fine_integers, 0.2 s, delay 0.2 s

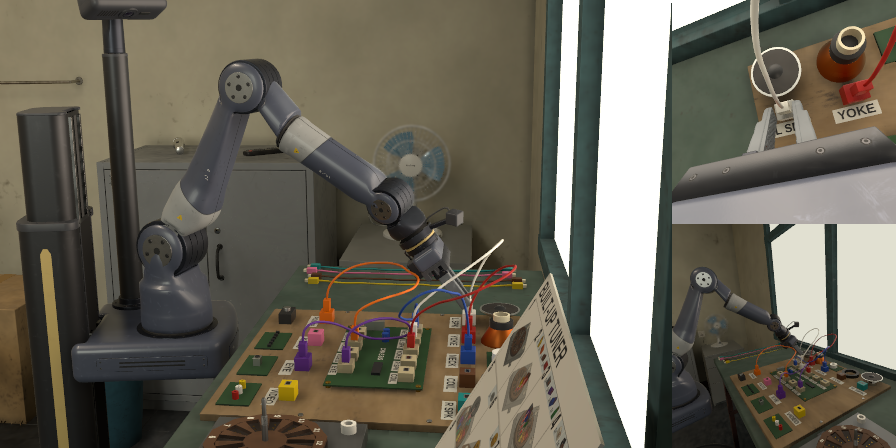R 612 -198 838, 58 -11 -80, -19 -98 0, 24. Base. Camera 334 -1702 1317, 3 98 -22, 100 -4 -2
61188,-19805,83835,29190,-2787,9617,2371,0,0,0

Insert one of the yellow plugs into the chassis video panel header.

58144,-19176,89217,29196,-2791,9607,2371,6,1,1
